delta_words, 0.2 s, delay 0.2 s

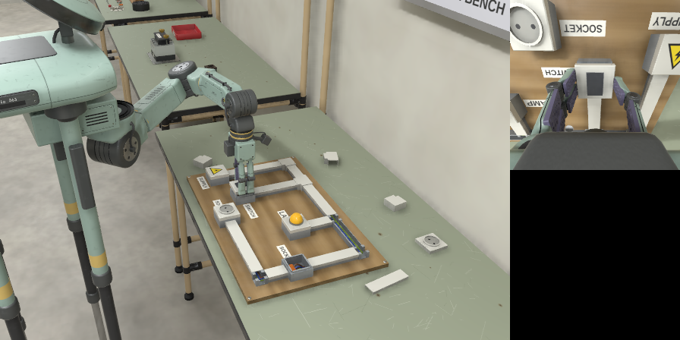R -37 808 1272, 0 100 0, -35 0 94, 57. Base. Camera 876, 0 52 86, 100 0 0

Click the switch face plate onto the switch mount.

R right 1 down 5 tipaway 0 close 9 B500500500
